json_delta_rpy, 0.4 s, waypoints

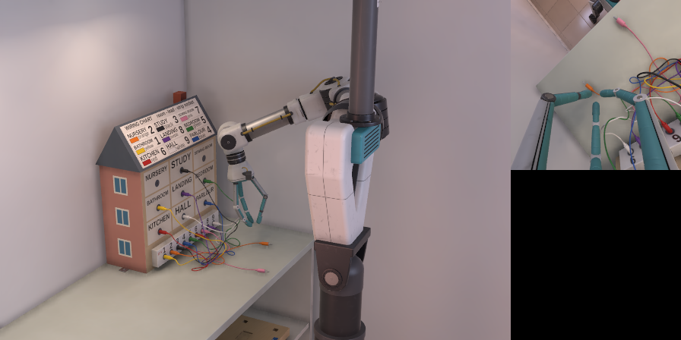R 468 -502 86, -25 -3 -97, 92 30 -25, 19, tips 0 -16 199, 14 8 199, -14 8 199. Base. Camera -472 1439 1011, 41 -85 -33, -90 -43 -1

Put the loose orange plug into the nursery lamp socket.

{"arm": {"position": {"x": -12.0, "y": -17.9, "z": -38.7}, "rotation": {"roll": -4.6, "pitch": 4.6, "yaw": -12.1}, "thumb": {"thumb_x": 0.0, "thumb_y": -0.8, "thumb_z": 0.3}, "index": {"index_x": 0.5, "index_y": -0.3, "index_z": 0.2}, "middle": {"middle_x": 0.3, "middle_y": -0.1, "middle_z": -0.1}}, "base": {"forward": 0.2, "left": 0.0, "turn_left": 0.0}}
